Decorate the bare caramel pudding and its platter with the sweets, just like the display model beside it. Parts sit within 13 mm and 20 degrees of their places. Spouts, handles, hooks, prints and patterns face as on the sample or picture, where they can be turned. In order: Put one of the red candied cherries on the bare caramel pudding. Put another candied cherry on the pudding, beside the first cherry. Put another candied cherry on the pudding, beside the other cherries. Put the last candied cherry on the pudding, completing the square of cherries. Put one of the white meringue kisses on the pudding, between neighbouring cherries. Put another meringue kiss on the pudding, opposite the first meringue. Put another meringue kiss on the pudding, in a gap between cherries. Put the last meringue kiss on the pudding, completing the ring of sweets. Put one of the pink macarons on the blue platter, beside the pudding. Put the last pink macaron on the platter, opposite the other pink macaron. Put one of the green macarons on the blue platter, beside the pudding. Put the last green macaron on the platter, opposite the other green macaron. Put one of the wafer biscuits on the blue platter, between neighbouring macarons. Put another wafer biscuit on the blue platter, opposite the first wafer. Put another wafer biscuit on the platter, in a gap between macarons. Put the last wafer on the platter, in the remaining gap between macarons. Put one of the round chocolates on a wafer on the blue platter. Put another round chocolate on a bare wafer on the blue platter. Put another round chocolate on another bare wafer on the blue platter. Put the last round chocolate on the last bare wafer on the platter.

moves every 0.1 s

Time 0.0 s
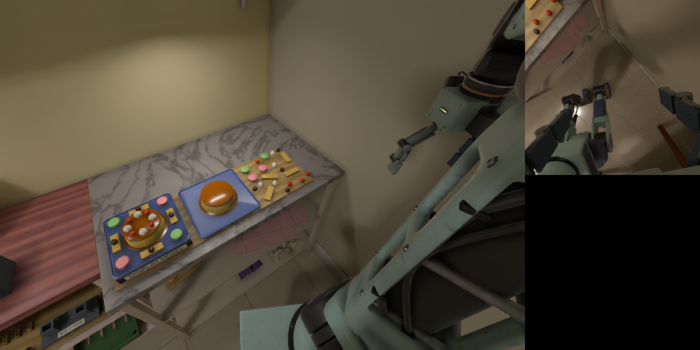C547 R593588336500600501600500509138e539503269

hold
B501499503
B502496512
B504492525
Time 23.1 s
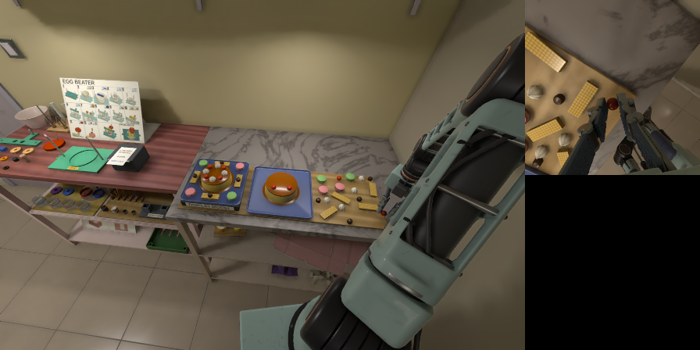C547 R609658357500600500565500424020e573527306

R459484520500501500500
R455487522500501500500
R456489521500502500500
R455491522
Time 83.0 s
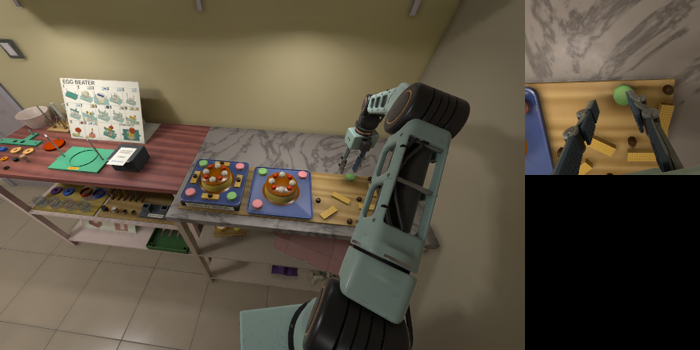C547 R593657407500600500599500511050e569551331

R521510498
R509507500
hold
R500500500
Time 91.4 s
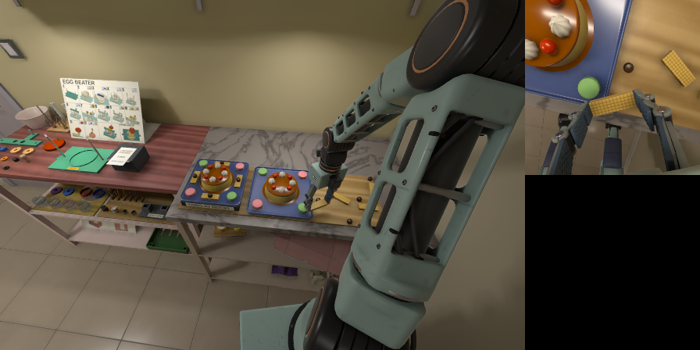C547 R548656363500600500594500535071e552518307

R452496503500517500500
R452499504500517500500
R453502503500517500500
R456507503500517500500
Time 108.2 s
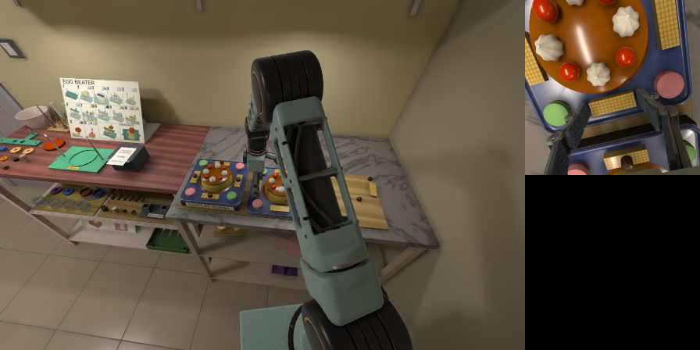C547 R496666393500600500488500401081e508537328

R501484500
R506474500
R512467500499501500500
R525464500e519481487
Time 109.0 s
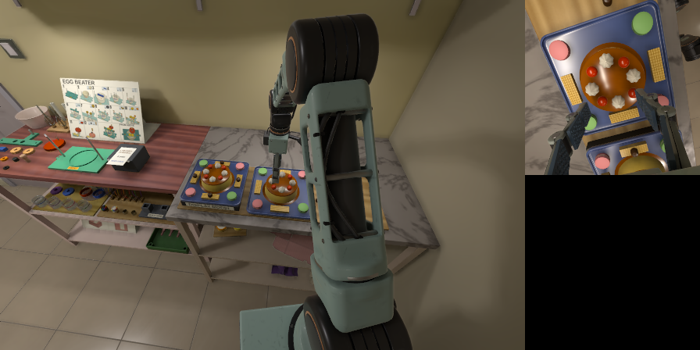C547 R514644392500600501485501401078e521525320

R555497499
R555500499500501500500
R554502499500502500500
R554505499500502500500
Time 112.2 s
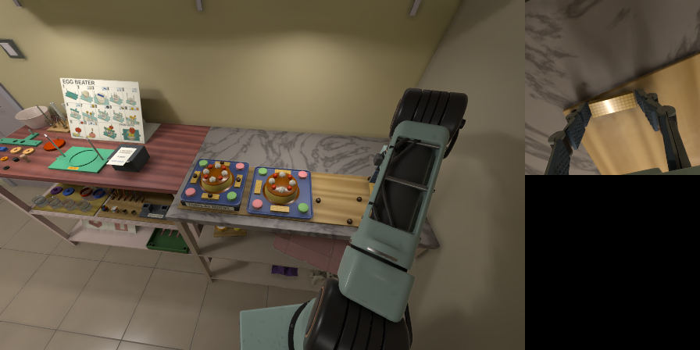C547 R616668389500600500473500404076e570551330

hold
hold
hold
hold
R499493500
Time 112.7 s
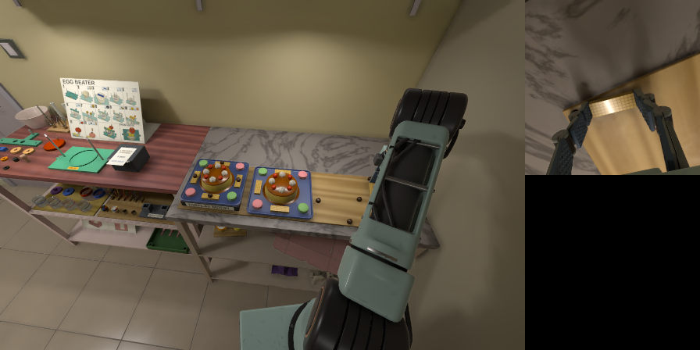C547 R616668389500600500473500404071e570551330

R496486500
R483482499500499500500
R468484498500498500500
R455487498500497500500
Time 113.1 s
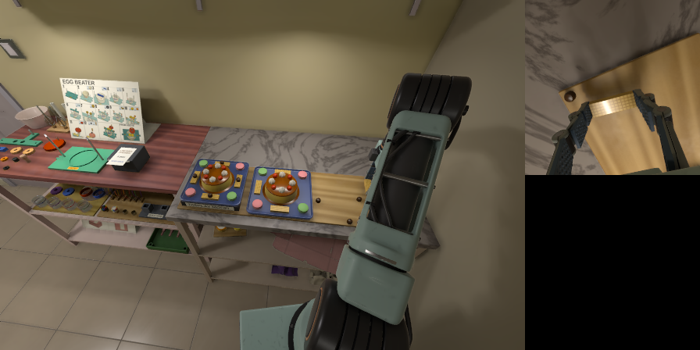C547 R606660389500600501475501403071e565544328

R448491498499497500500
R445494498499497500500
R445496498500497500500
R444498497500497500500
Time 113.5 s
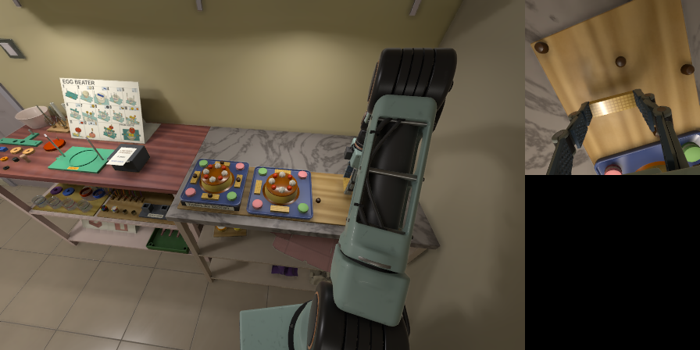C547 R583658388500600501480501402071e552535327

R444499497499497500500e476487495
R445500498499497501500e477490496
R445501498500497501500e475492497
R447503498500497500500e475495498
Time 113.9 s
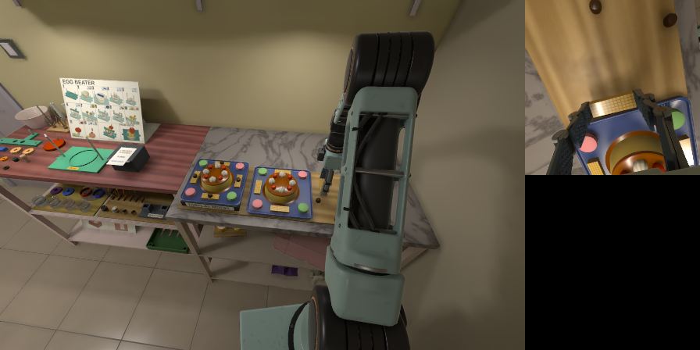C547 R559658387500600500484500401071e541530325

R452505498500497500500
R464509499500497501500
R478511499499498501500
R490507500
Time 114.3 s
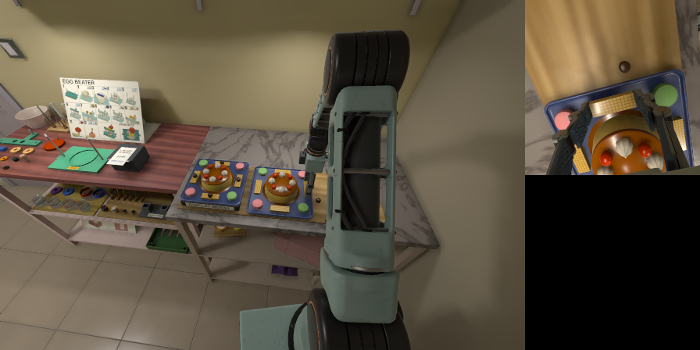C547 R545662387500600500487500401071e534530325

R497502501500499500500
R500500500
hold
hold
hold
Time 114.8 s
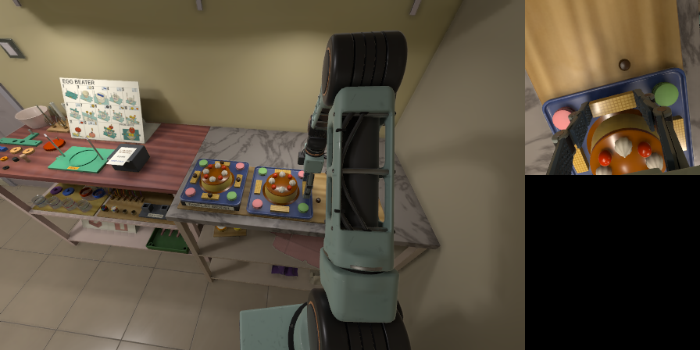C547 R545662387500600500488500401071e533530326

R500506499
R500512498
R500511498
R500505500500500500509
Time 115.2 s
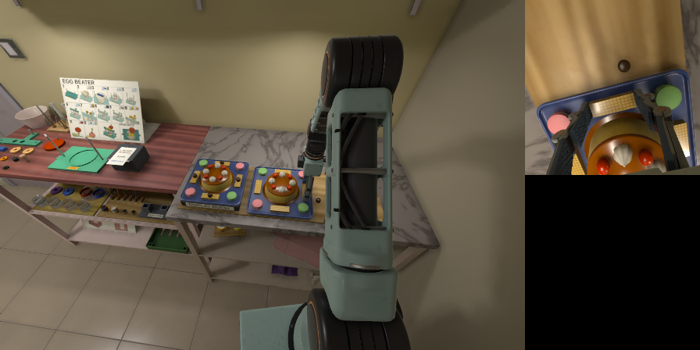C547 R545666386500600500488500401071e533532327

hold
hold
hold
hold
hold
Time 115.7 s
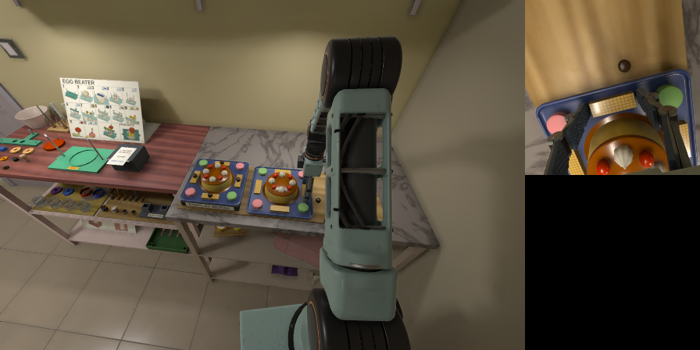C547 R544666386500600500488500401080e533532327

R501494500
R504487499500499500500
R514482497500496500500
R527481496500492500500
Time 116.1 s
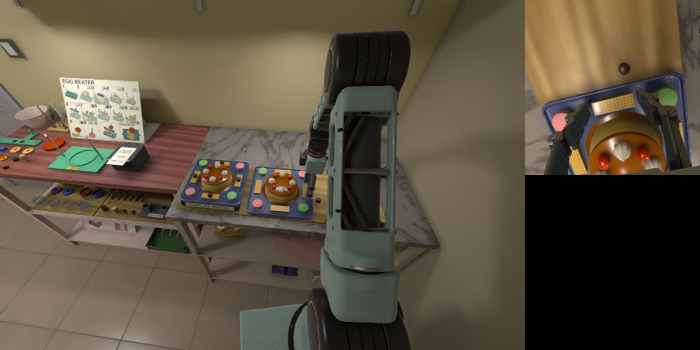C547 R547661386500600500491500400080e535529325

R539485494500489501500
R547490493500487501460
R551493492500486500460
R552495492500486500460
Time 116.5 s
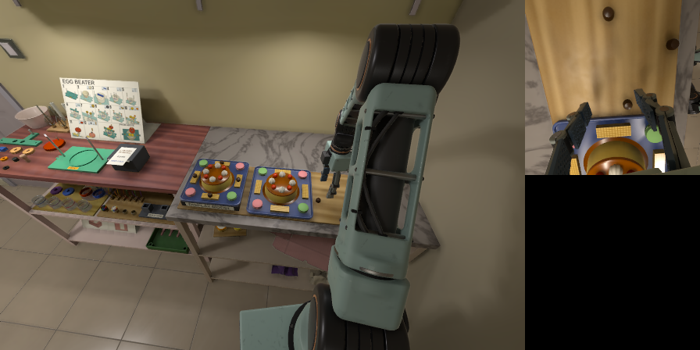C547 R563656383500600500507500400076e545527321

R551497492500486500460
R551500491500486500472
R548502493500487500500
R545504493500487500500
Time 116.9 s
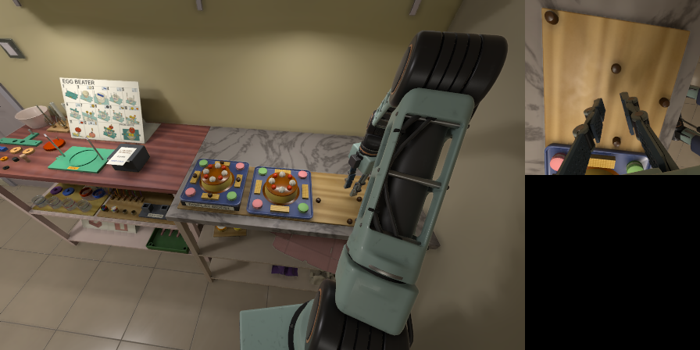C547 R588656379500600500530500405030e558530319

R533508495500488500500
R520510497500489499500
R509507499
hold
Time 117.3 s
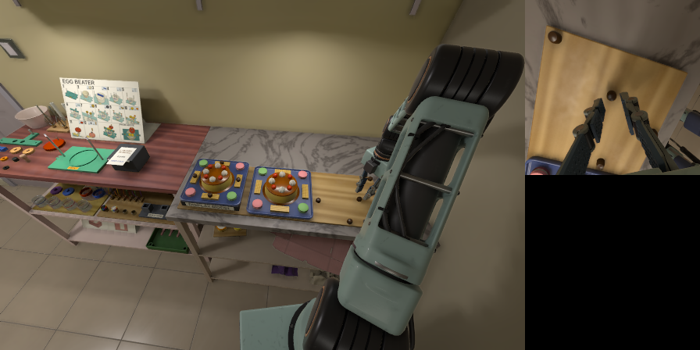C547 R598659377500600500544500410030e564533319

R500500500500500500500
Re504499498
hold
hold
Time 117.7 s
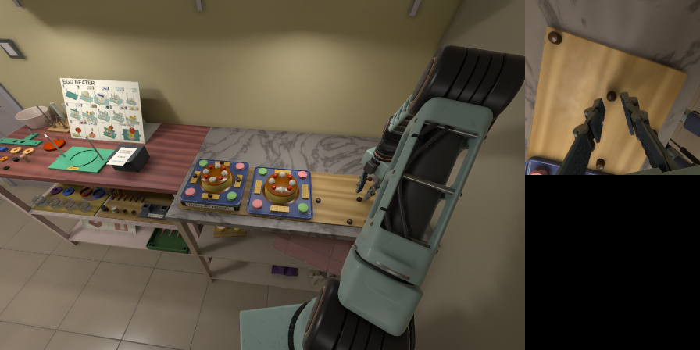C547 R598659377500600500544500410030e565533319

R500510500
R500518500
R500519500
R500514500
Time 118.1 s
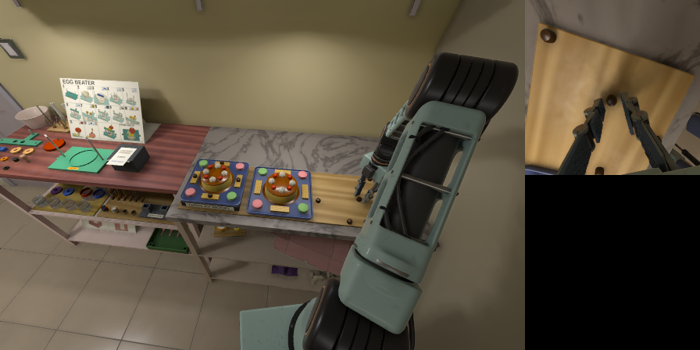C547 R598664377500600499544500410030e567536321

R500509500
R500504500
hold
R500500500501500500489
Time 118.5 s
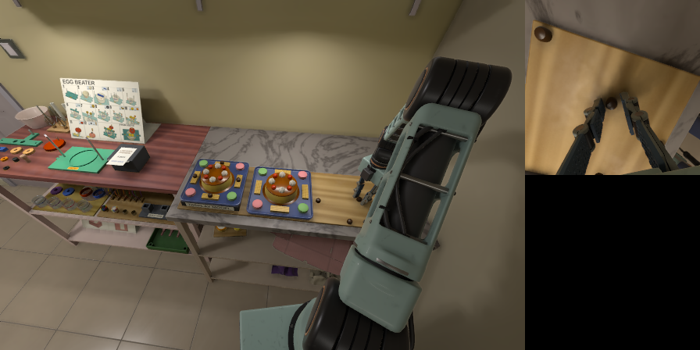C547 R598667377500600500544500410030e567538322

hold
R500500500500500500500
hold
hold
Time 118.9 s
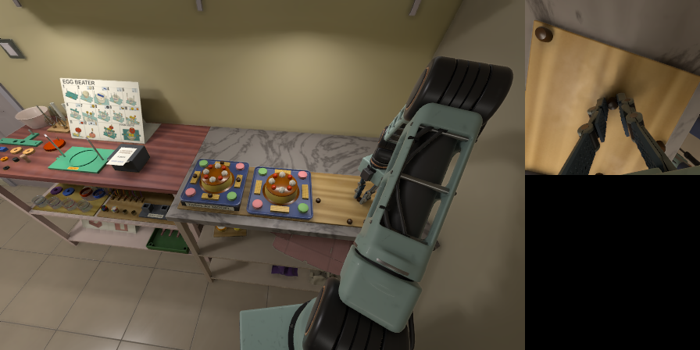C547 R598667377500600500544500410019e567537322

hold
R500493500
R497486500
R486482502
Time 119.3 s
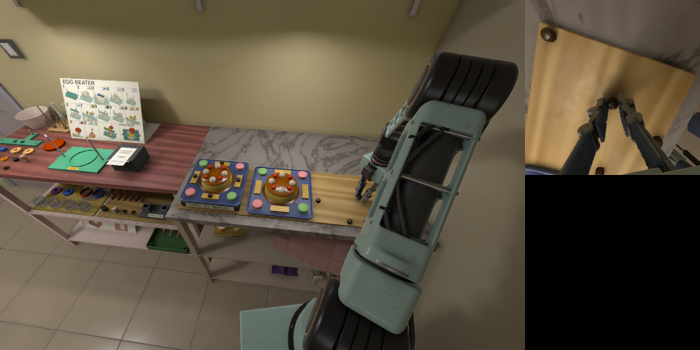C547 R597664378500600500544500410019e566536321

R473482504
R460484507
R453488507
R449491508
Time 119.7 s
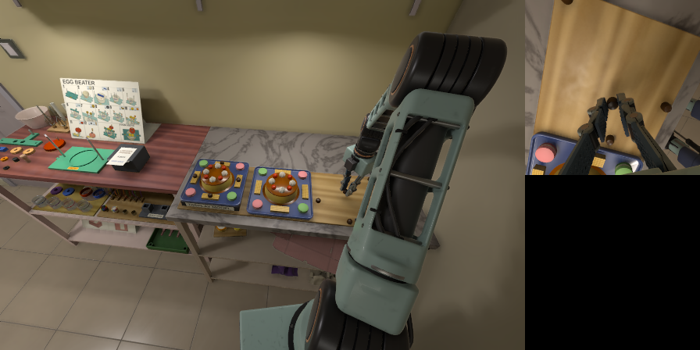C547 R580657380500600500544500410019e557530320

R449494508
R448496508
R449498508
R451500508
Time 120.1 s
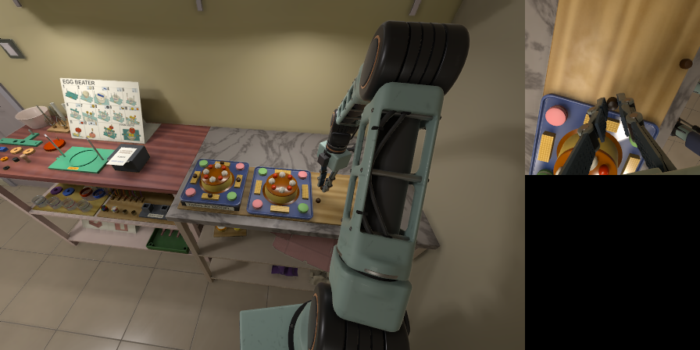C547 R558656384500600500544500410019e545527321

R455503508
R466507506500500500500
R480510503
R492507501
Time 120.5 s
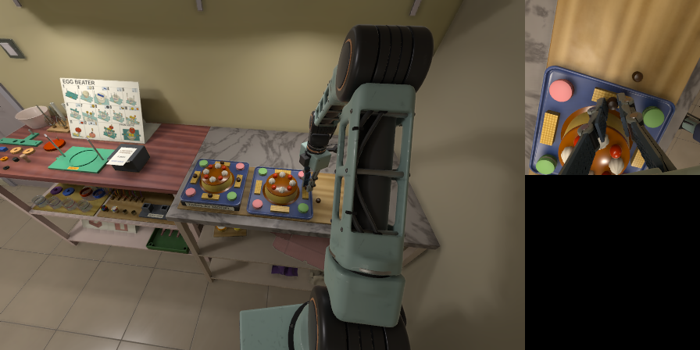C547 R545659386501600500544500410019e538528323

hold
hold
hold
R500506501
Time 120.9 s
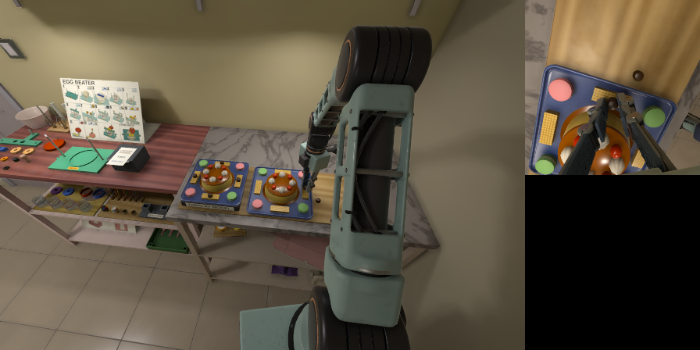C547 R545659386500600500544500410019e538528323

R500511501
R500510501
R500505501500500500509
R500502500
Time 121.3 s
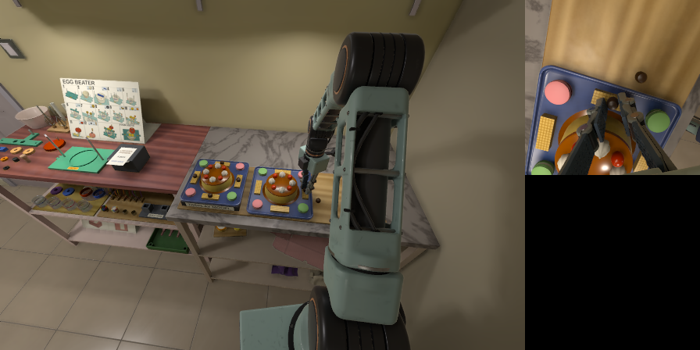C547 R545663387500600500544500410022e538530326

hold
hold
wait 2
R501493500
R503486501
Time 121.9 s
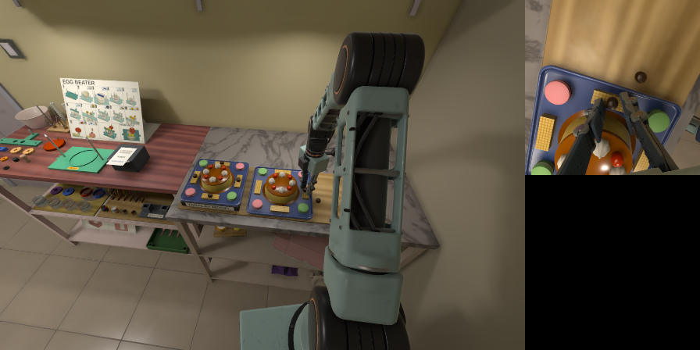C547 R545662387500600500544500410028e538530325

R513481503500499500500e510494492
R525481507500498500500
R538484510500497500500
R545490512500497500500
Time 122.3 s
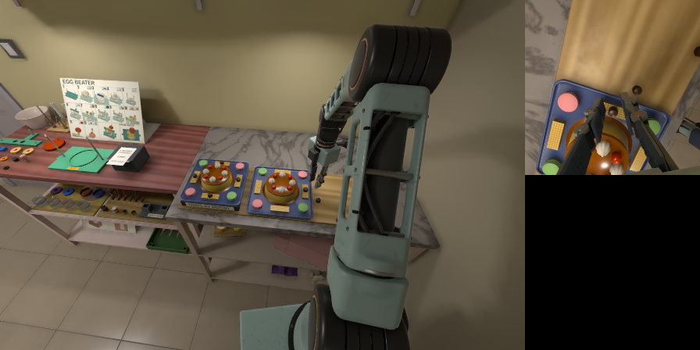C547 R555654389500600500546500411028e543528322

R550495513500497500500
R551498513500497500500
R550500513500497500500
R550501513500497500500
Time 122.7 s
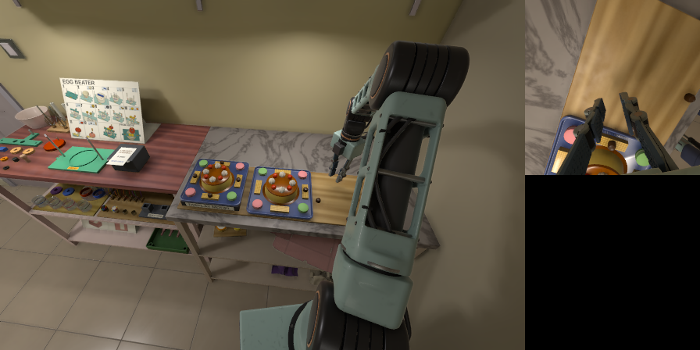C547 R577652395500600500550500414028e554534325

R551502513500497500500
R550503513501497500500
R551505514501497499500
R550506513500497499500
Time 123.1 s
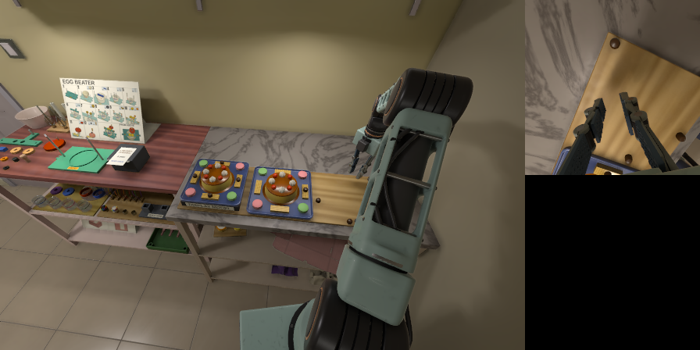C547 R599653400500600500554500416028e565545329

R548507513500497500500
R543509512501497500500
R533511509501497499500
R520511506
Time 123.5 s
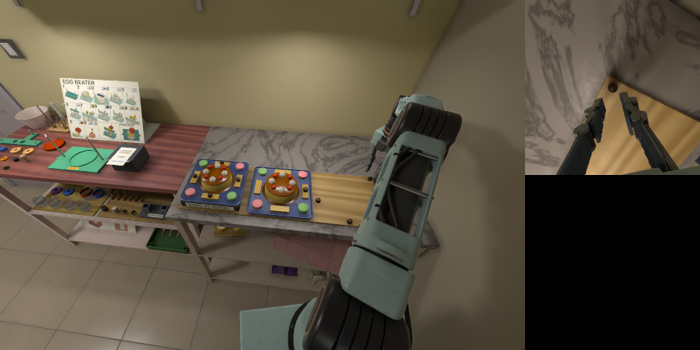C547 R617657405499600499558500419028e575562333

R509507503501499499500
R503502501
hold
hold
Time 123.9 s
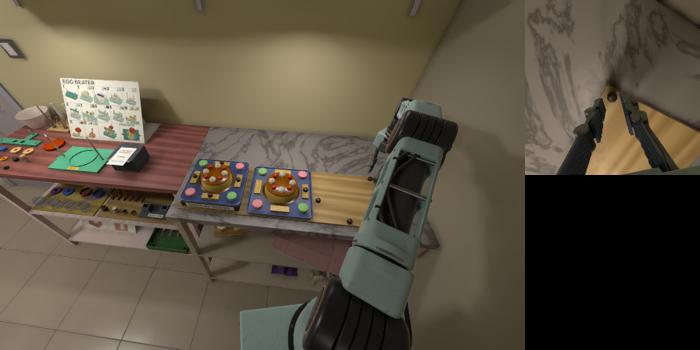C547 R619659405500600500559500419028e576564333

R499509500
R499518499
R500520500
R500514500
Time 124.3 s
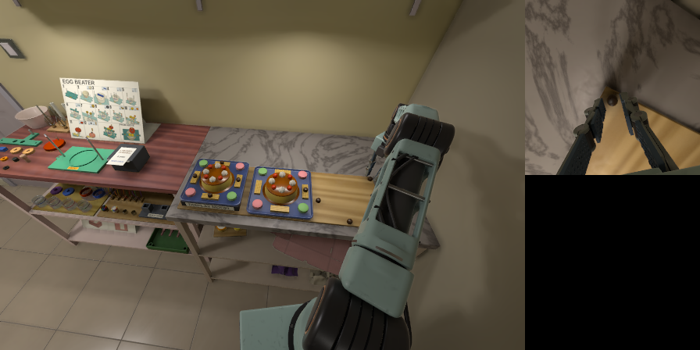C547 R619665405500600500559500419028e576567334

R500508500
R500504500
hold
hold
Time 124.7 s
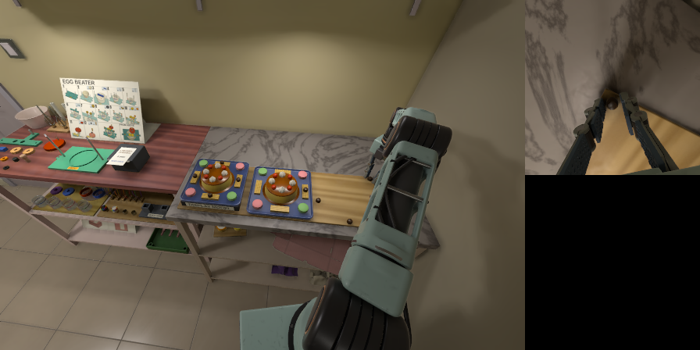C547 R619667405500600500559500419028e577568334

R500499500500500500490
hold
R500500500
hold
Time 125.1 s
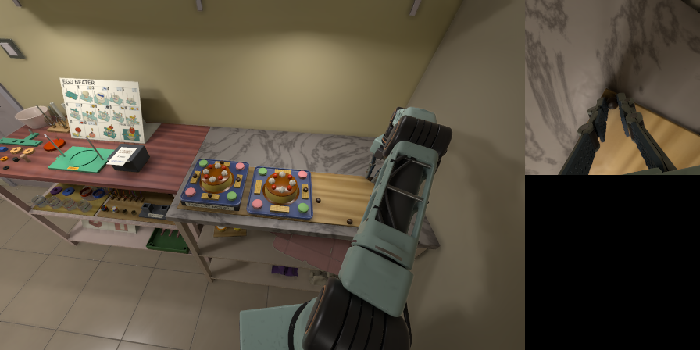C547 R619667405500600500559500419019e577568334

hold
hold
R499493500
R495487501
R482483502500499500500
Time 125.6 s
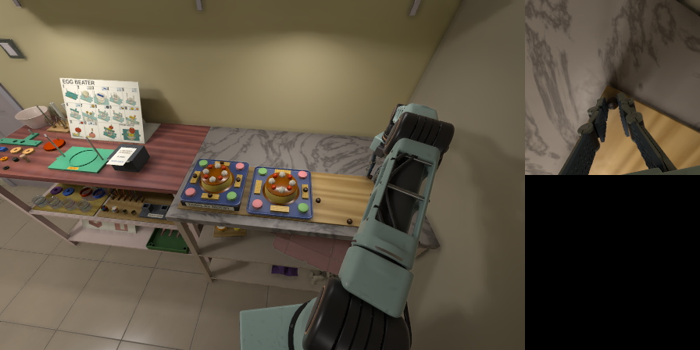C547 R617663405500600500559500419019e576566334

R468485502
R456486504500498500500
R448489504500497500500
R444492504499497500500e476477500
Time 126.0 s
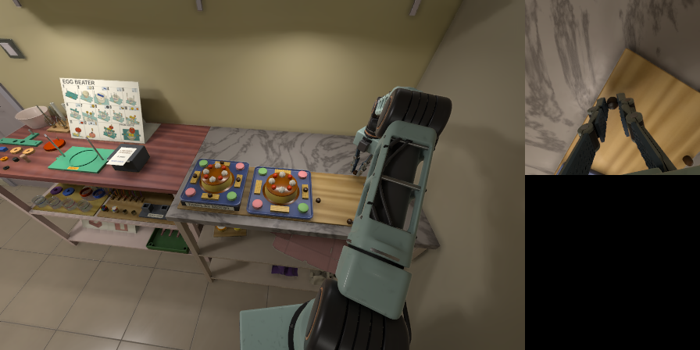C547 R601659407500600501561500421019e567554333

R445494504499497500500
R445496505500497500500
R444496505500497501500
R444496505
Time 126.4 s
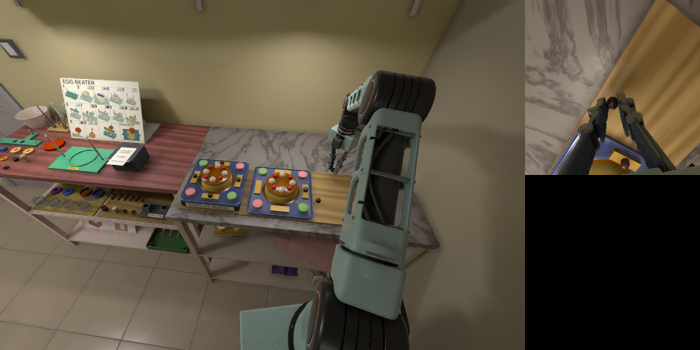C547 R573656409500600500565500424019e556546334

R445497505500498500500
R445499504500497500500
R444498504500497500500
R445499505499497501500
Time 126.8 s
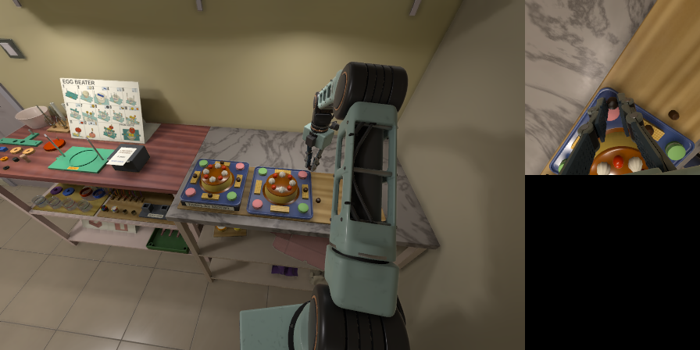C547 R549655412501600500568500427019e544543335

R445501505499497501500
R447503504500497500500
R451504504500497500500
R464507503500498500500
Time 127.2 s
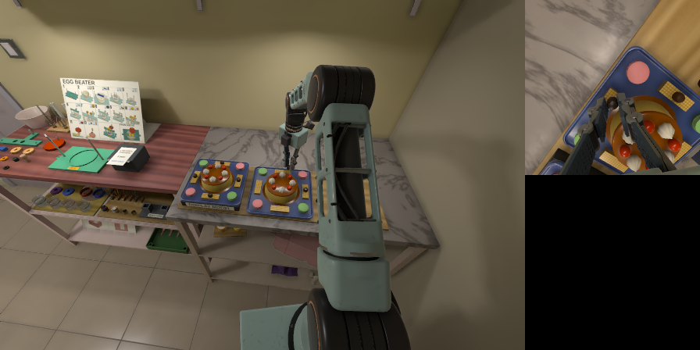C547 R527657414501600500571499429019e533544337

R477509502500498501500
R489506501
hold
hold
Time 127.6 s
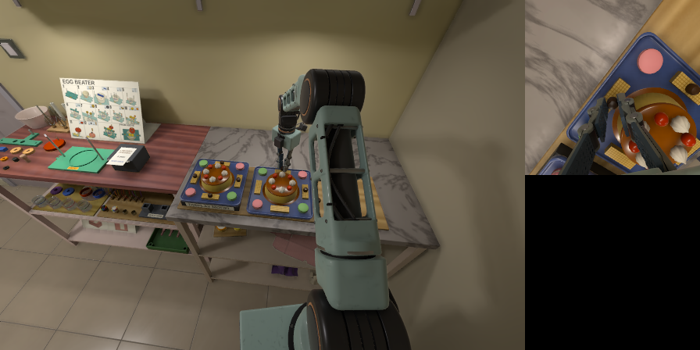C547 R523659414500600500572500431019e530546338

hold
hold
R500506500
R500511500
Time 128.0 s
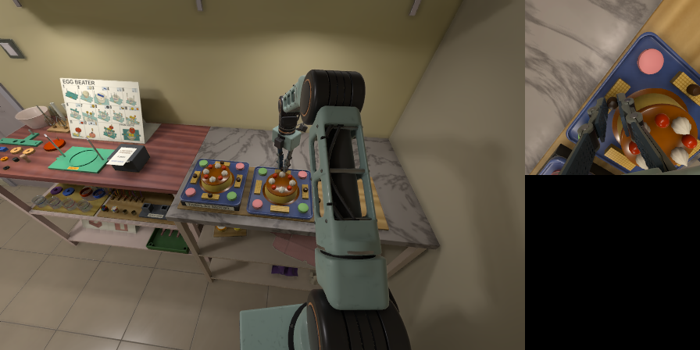C547 R523661414500600500572500430019e530546338

R500510500
R500505500500500500509
hold
hold
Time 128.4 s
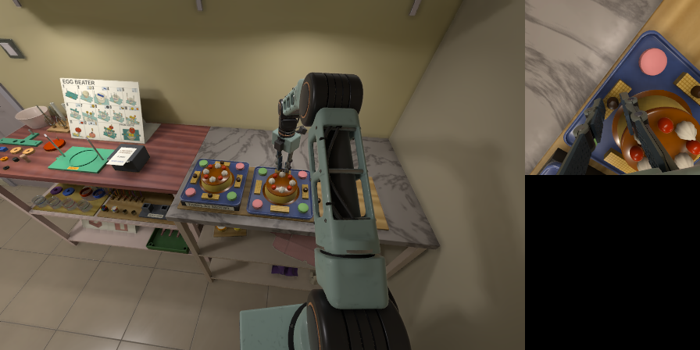C547 R523663414500600500572500430028e530548339

hold
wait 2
R500493500
R501485500
R505475496
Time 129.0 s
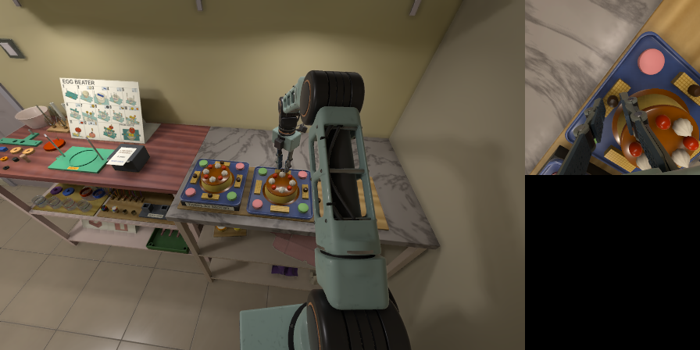C547 R523660414500600500572500430028e530546338

R510470490
R520473478
R530481469e518469475
R536490464500500500500e520471474
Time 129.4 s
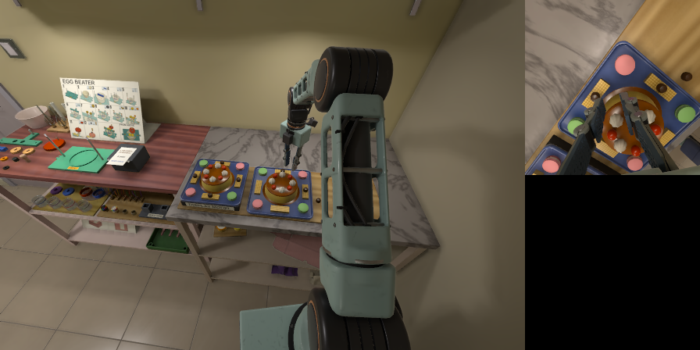C547 R531649405500600500572500430028e534534329

R537496462e518475475
R536500461e517479477
R536502462
R537505462
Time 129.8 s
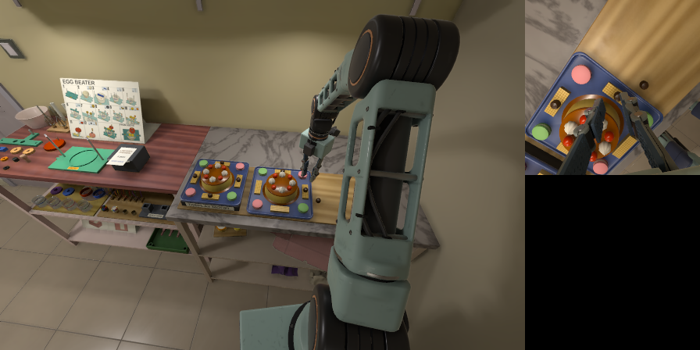C547 R547648389500600501572501431028e542525319

R537506462
R537507462
R537507462
R536508462
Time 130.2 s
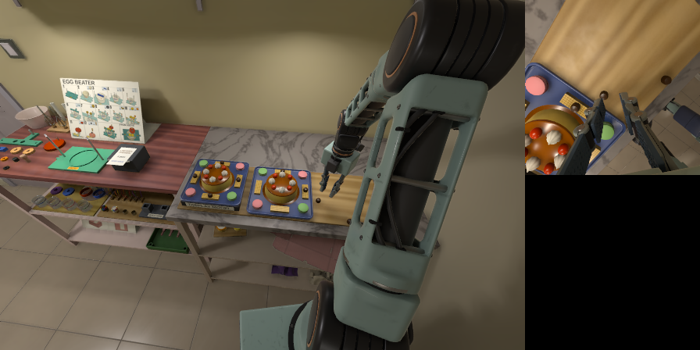C547 R563651372500600501572501431028e549520311

R536509463
R535511464
R531512467
R522513476
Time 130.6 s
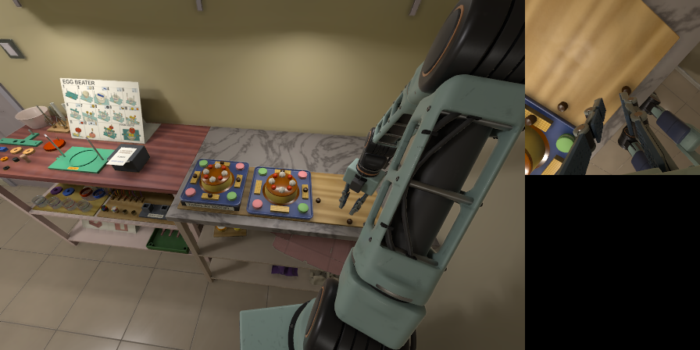C547 R578656356500600500572500431028e555518305

R514512485
R507508493
hold
hold
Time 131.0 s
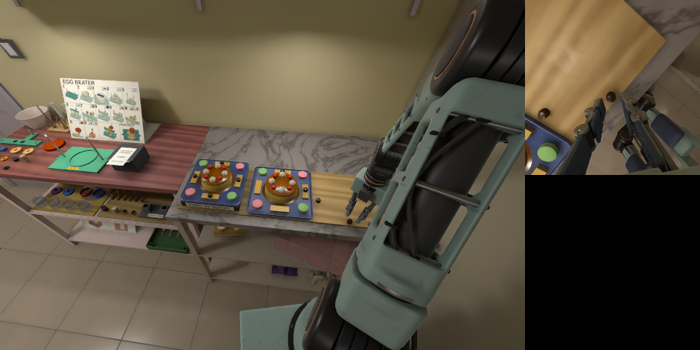C547 R582659352500600500572500431028e558519305

hold
R499509501
R498518501
R499519501
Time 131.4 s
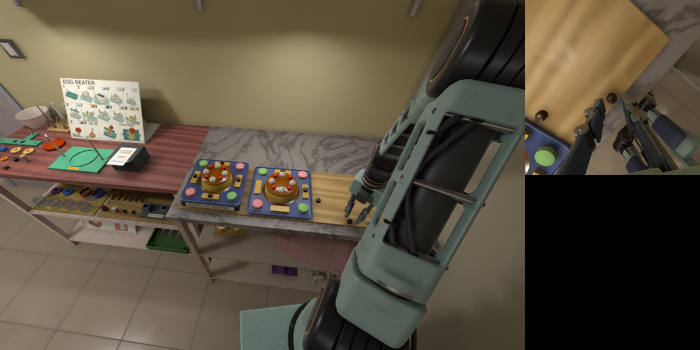C547 R581663352500600500572500431028e559521308

R500514500
R500508500
R500504500
hold
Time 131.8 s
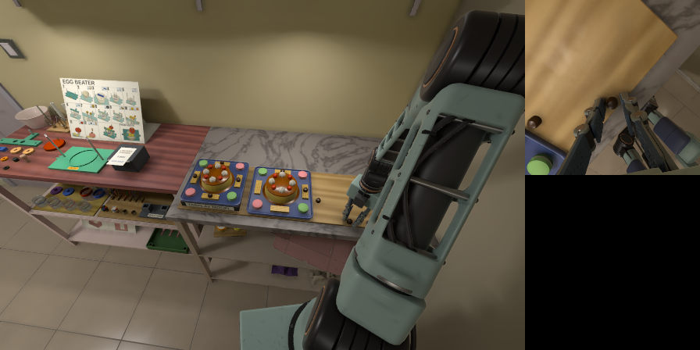C547 R581667352500600500572500431028e560523310

hold
R500500500500500500490
hold
hold
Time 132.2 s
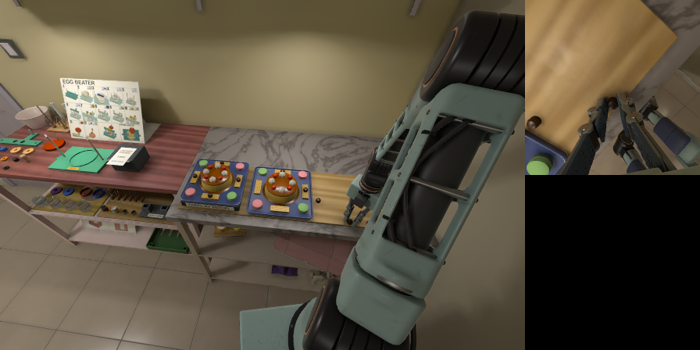C547 R581667352500600500572500431019e560523310

hold
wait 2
R499493500
R496487501
R485483503
